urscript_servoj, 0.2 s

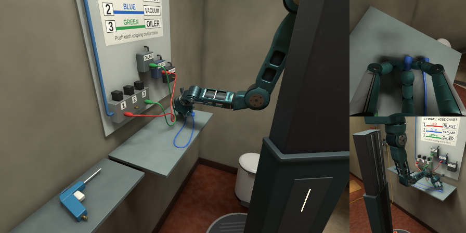R joints -61 7 84 143 45 7, 403 317 9, 53 -17 -83, -50 -85 -15, 20, tips 0 -17 147, 14 8 151, 18 -11 99. Torso joints 820. Base. Camera -584 418 502, 89 -3 -45, -5 -100 -2
servoj([-1.0582, 0.1184, 1.4733, 2.4904, 0.7769, 0.1154])
rq_move(220)
set_thumb([0.000, -0.017, 0.147])
set_index([0.014, 0.008, 0.151])
set_middle([0.018, -0.011, 0.099])
set_torso([0.820])
set_base([0.000, 0.000, 0.0000])

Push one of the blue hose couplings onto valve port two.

servoj([-1.0582, 0.1185, 1.4724, 2.4905, 0.7767, 0.1155])
rq_move(247)
set_thumb([0.000, -0.001, 0.138])
set_index([-0.003, -0.002, 0.140])
set_middle([0.019, -0.010, 0.099])
set_base([0.000, 0.000, -0.0003])
